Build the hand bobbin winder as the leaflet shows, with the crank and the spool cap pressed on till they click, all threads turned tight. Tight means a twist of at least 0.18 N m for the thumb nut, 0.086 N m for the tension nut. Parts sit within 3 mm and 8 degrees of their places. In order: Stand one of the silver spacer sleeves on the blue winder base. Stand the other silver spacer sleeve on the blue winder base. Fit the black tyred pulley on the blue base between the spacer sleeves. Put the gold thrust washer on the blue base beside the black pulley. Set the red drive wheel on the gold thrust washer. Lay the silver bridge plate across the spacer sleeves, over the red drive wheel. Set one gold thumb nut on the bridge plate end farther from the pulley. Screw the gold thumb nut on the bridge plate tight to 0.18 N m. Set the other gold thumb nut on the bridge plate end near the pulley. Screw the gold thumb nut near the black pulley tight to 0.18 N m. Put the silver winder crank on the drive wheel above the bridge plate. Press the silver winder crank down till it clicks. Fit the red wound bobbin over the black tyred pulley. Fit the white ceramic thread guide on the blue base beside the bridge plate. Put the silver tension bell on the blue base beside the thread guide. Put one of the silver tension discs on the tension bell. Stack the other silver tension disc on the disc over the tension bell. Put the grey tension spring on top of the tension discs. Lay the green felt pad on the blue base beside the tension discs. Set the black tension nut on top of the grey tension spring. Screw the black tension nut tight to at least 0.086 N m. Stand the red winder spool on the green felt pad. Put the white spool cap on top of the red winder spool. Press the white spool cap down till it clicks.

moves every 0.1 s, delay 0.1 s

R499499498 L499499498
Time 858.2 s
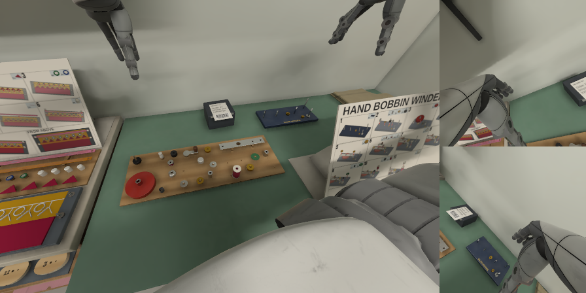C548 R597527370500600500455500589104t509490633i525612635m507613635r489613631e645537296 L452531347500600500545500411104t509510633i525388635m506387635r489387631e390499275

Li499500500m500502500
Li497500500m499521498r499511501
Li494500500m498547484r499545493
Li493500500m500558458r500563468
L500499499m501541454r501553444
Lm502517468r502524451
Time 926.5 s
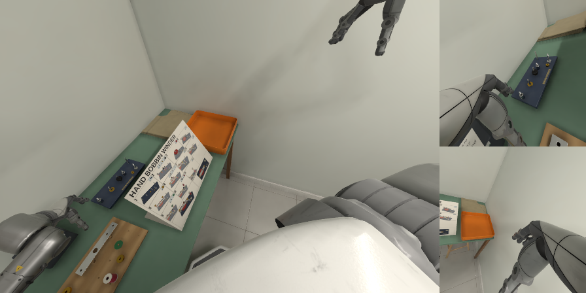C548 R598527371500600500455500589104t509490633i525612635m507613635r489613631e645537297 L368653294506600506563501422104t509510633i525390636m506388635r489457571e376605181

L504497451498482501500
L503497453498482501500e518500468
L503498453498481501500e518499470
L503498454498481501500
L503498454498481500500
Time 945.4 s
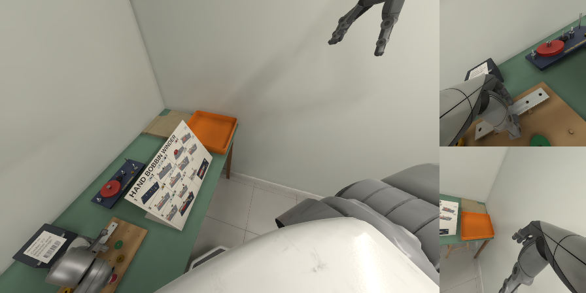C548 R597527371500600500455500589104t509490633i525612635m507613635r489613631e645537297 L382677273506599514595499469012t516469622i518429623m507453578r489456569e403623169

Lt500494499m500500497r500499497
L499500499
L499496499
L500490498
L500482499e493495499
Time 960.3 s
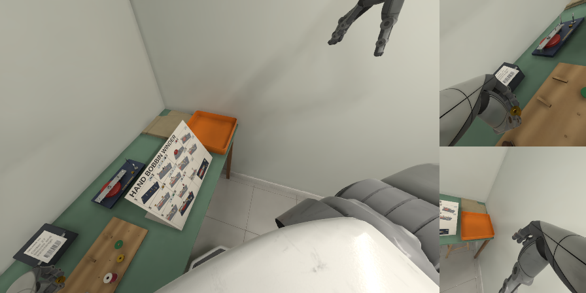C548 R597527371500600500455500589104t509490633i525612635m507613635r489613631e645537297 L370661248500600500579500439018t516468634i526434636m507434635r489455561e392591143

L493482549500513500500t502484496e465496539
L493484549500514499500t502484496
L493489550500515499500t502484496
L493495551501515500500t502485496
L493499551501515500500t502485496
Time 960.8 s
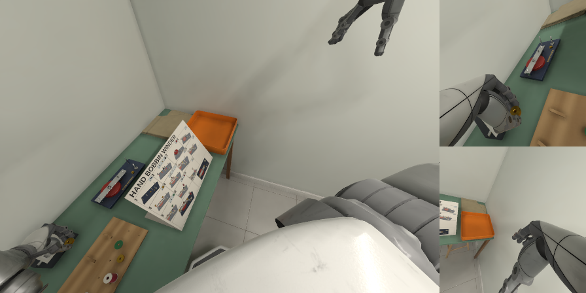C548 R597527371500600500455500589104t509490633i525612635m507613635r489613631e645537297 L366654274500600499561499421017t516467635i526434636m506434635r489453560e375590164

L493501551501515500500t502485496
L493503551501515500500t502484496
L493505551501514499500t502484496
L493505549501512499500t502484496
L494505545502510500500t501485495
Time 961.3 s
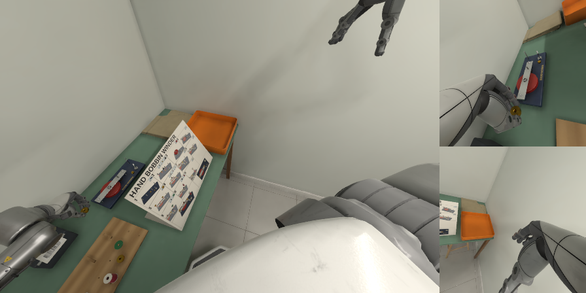C548 R597527371500600500455500589104t509490633i525612635m507613635r489613631e645537297 L362656302500600499538499407017t516467635i526434636m506434635r489453560e367594189

L495507535502507500500t501485495
L497510523501505500500t501485495m500505498
L499511510t501485496e501504513
L500511502t501485496
Lt501485496
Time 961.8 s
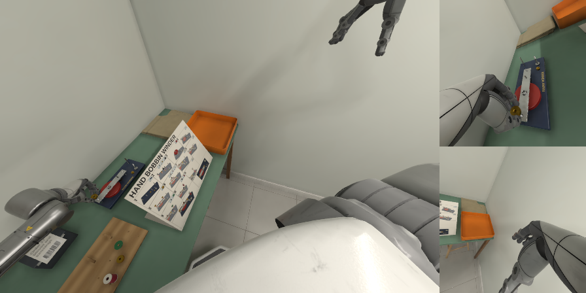C548 R598527371500600500455500589104t509490633i525612635m507613635r489613631e645537296 L361660316500600499528499404017t516467634i526434636m506434635r489453560e366596204

L500502498t501484496
Lt501484495
Lt501485495
Lt501485495i498511496
L500501499t501485496
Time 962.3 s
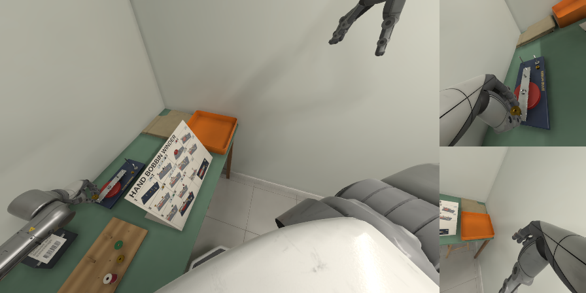C548 R598527371500600500455500589104t509490633i525612635m507613635r489613631e645537296 L361661316500600500528500404017t516467634i526434636m506434635r489453560e366597204

L500503499t501485496
L500504499t501485496
L500505499t501484496i498510497
L500505499t501484496
L500504499t501484496
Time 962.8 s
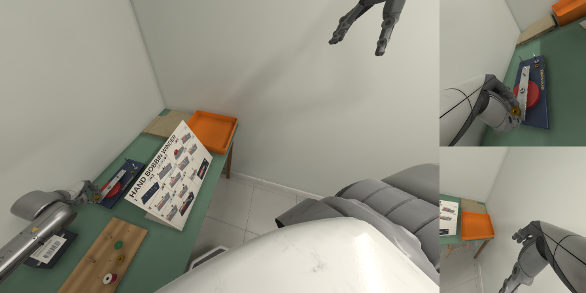C548 R598527371500600500455500589104t509490633i525612635m507613635r489613631e645537296 L361664316500600500528500404017t516468634i526434636m506434635r489453560e367598204

Lt501484496
Lt501484496
Lt501484495
Lt501484495
Lt501488497i499508498m500503499
Lt500496499i500503499m500501499
L500499498t500501500i500499500m500499500
hold
L500500499500503500500
L500500499500514500500
L501500499500526500500
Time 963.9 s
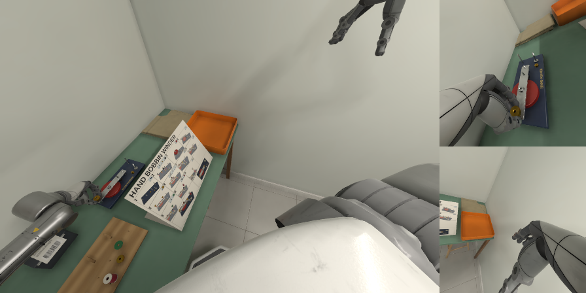C548 R598527371500600500455500589104t509490633i525612635m507613635r489613631e645537296 L361665316500600500527500404021t515469635i526432636m506433635r489453560e367598204

L501499499500532500500
L500499499500532499500
L499498499500529499500
L499498499500527500500i499502499
L500498498500526500500m500501499
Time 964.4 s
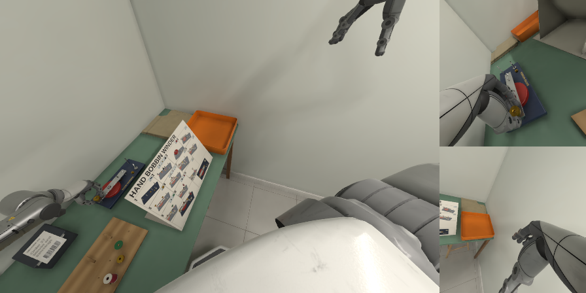C548 R598527371500600500455500589104t509490633i525612635m507613635r489613631e645537296 L361665316500600500475500403021t515470635i526432636m506432635r489453560e358581211

L500498498500526499500t500499500
L500498499500529499500m500501500
L501498499500531499500t500498499i500503499m501500500r500503511
L501498499500526499500t501493498i500505498m501502499r500503510
L501498499499517499500t501488497i499507498m500504498r500501505
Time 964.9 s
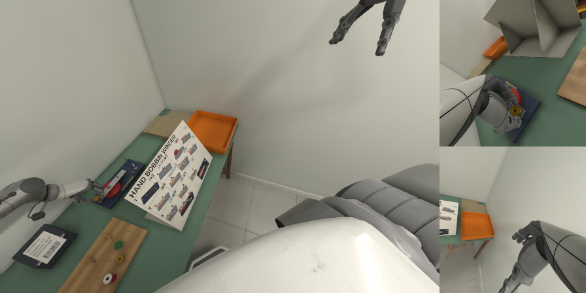C548 R598527371500600500455500589104t509490633i525612635m507613635r489613631e645537296 L361665316499600501430500429021t515469635i525432636m506433635r489454563e359580222

L501498499499509500500t501485496i499508498m500506498r500500497
Lt502482495i499509497m500507497r500500497
Lt501486496i499507498m500505498r500500497
Lt501485496i499507498r500500497
Lt501489497i499505498m500504498r500500498
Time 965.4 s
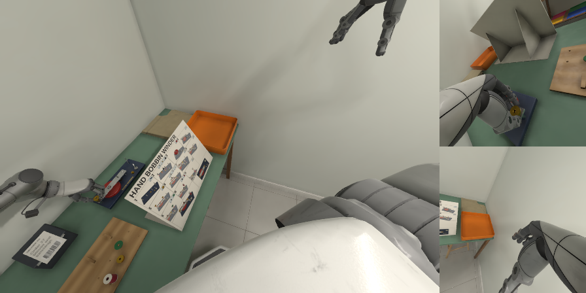C548 R598527370500600500455500589104t509490633i525612635m507613635r489613631e646537296 L361665316500600500419500441019t516468634i526433635m507433635r489456566e360581226

Lt500496499i500502499m500501499r500500501
Lt500501500i500499500m500499500r500500502
hold
L500499499500497500500i500499500m500499500
L500500499500483500500t500500499i500499500m500499500
L499500498500469500500t500502500i500497500m500497500
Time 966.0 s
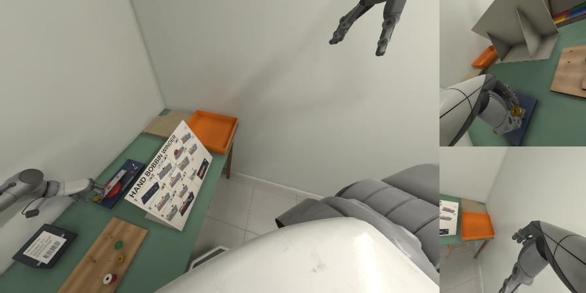C548 R598527370500600500455500589104t509490633i525612635m507613635r489613631e645537296 L361665316500600500422500437022t515470634i526432635m507432635r489456566e360581226

L499499498501467500500t500503500i500497500m500497500
L500499498501471500500t500502500i500496500m500497500r500500501
L501499499501474500500m500498500r500500503
L501500499501474500500r500501504
L502500500501469500500e509526478
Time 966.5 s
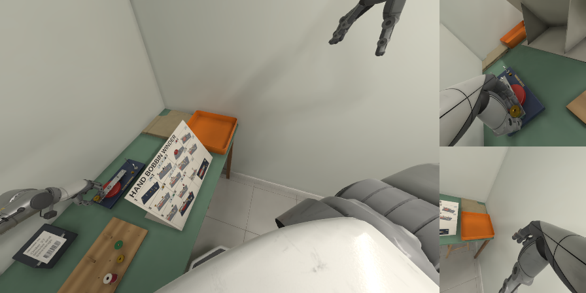C548 R598527371500600500455500589104t509490633i525612635m507613635r489613631e645537296 L361665316500600499466499406029t515472634i526427635m507428635r489456568e357578215

L501499499501463500500m500499500r500500502
L500499498501460501500
L499499499501458501500r500500501
L499500499501453501500
L499500499500448502500
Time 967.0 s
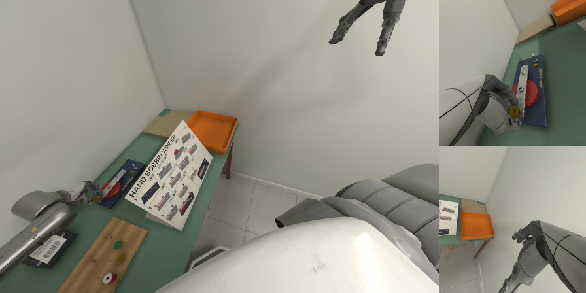C548 R598527371500600500455500589104t509490633i525612635m507613635r489613631e645537297 L361665316502600500544499410029t515472634i526427635m507427635r489457571e369602205

L500500500500449502500
L500499499500455502500
L497499492500472501500
L494499487
L494499489499498501500
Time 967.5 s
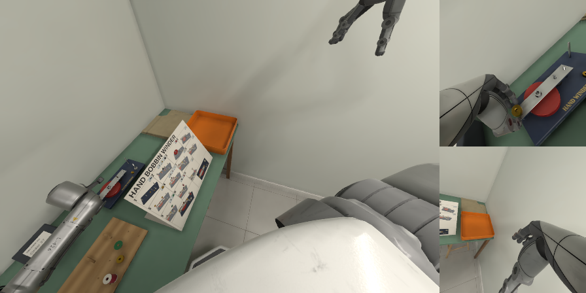C548 R598527371500600500455500589104t509490633i525612635m507613635r489613631e645537296 L360664314501600501588500453029t515472634i526427635m507427635r489457571e381616212

hold
hold
hold
L500500500
hold
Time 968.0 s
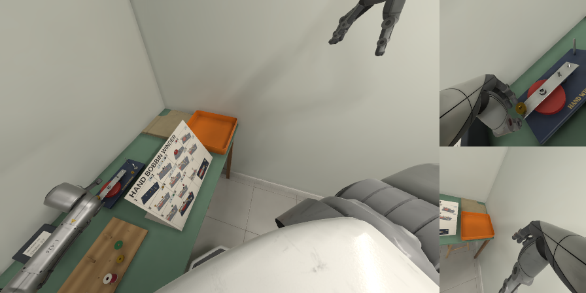C548 R598527371500600500455500589104t509490633i525612635m507613635r489613631e645537296 L359664312500600500589500453029t515472634i526427635m507427635r489457571e381616211

L503499498
L510499497
L513499500
L511500506
L509500510i499507499
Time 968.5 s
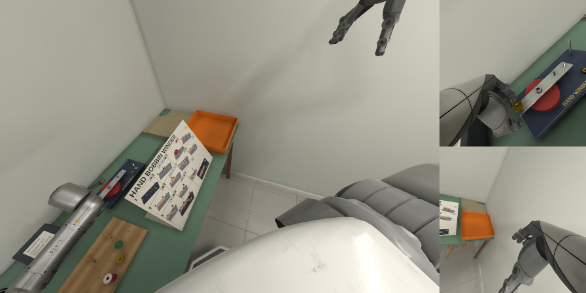C548 R598527371500600500455500589104t509490633i525612635m507613635r489613631e645537297 L363664314500600500589500454033t515472634i526420636m507427635r489457571e382618212

L507500511i499509499
L503500512i499509499m500503500
L495500512i499506499m501506499
L489499508t500499500i500499500m501506499
L485499502
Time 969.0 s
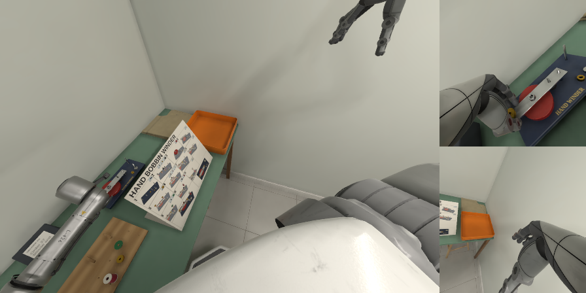C548 R598527371500600500455500589104t509490633i525612635m507613635r489613631e645537296 L362664319500600500589500453028t515472634i525431635m507427635r489457571e383618217

L486499495i500497500m499500500
L489499490m499499500e494495491
L491500486i500499500
L494500484t502491499
L501500486t502490499
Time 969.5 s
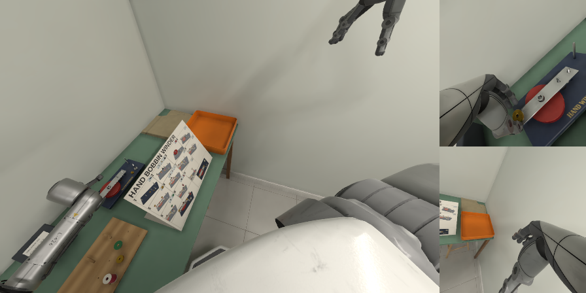C548 R597527371500600500455500589104t509490633i525612635m507613635r489613631e645537296 L357664316500600500589500454034t514478635i525427635m506427635r489457571e380616215

L509499489t501492499
L514500493t500498500
L514499499t500502500
L511499505
L510500510i500506499
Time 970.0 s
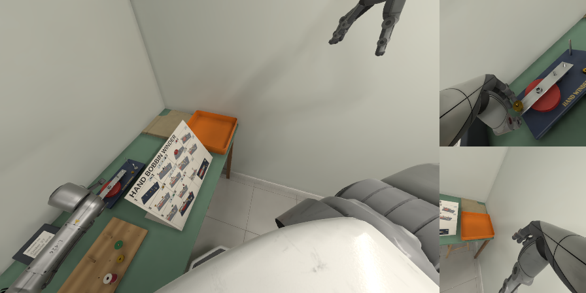C548 R598527371500600500455500589104t509490633i525612635m507613635r489613631e645537297 L362664313500600500589500454031t515471634i526420636m506427635r489457571e382618212

L507500512i500509499
L502500513i500509499m501502500
L495500511i500506499m501505499
L488499509i500499500m501505499
L485499502e494493503
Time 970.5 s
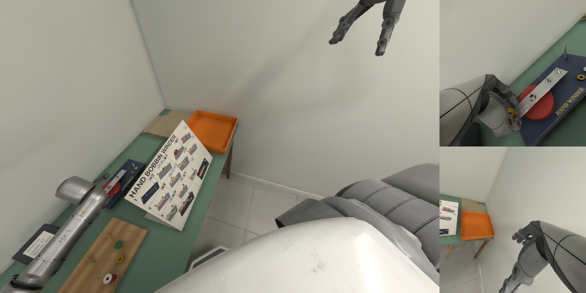C548 R598527371500600500455500589104t509490633i525612635m507613635r489613631e645537296 L361664319500600500589500453027t515471634i526430635m507427635r489457571e382618218

L487499495m500501500e494494496
L489499489t500498500m500499500e495496491
L489500486t501494500i500499500
L493500485t502491499
L502500486t502489499
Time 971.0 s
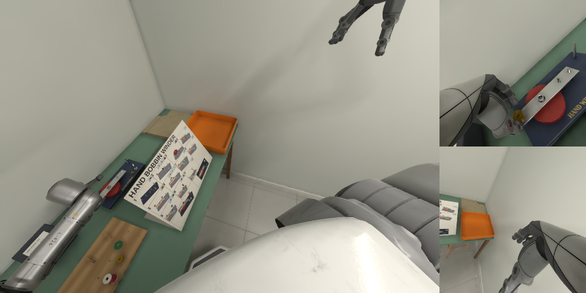C548 R597527371500600500455500589104t509490633i525612635m507613635r489613631e645537297 L357665315500600500589500454033t514476635i526427635m507427635r489457571e380616214

L510500489t502491499
L515500492t500497500
L515499498t500502500
L511499505
L509500510i500507499
